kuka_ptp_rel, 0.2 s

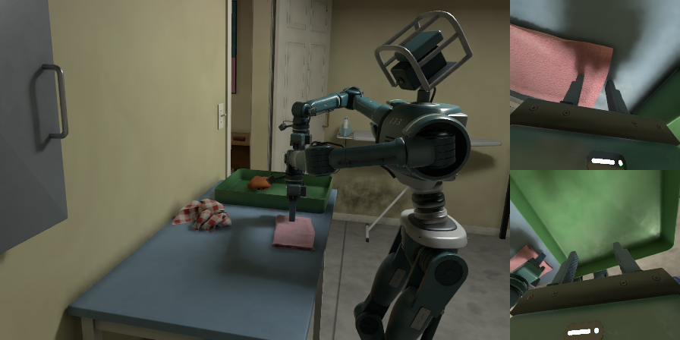R joints 123 66 -123 116 -79 83 -115, 396 -307 162, 0 0 -100, -33 -94 0, 65. L joints 81 -3 -100 77 -98 86 -99, 421 -64 16, 1 14 -99, -1 -99 -14, 40. Torso joints 461. Base. Camera 459 1408 561, 6 -97 -25, -100 -7 2

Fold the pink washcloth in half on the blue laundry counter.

R: PTP_REL {A1 -0.07, A2 -0.14, A3 0.00, A4 -0.15, A5 0.05, A6 -0.03, A7 -0.03}
L: PTP_REL {A1 -0.22, A2 0.51, A3 -0.22, A4 0.25, A5 -0.16, A6 -0.27, A7 -0.19}
L: GRIP(25.3)
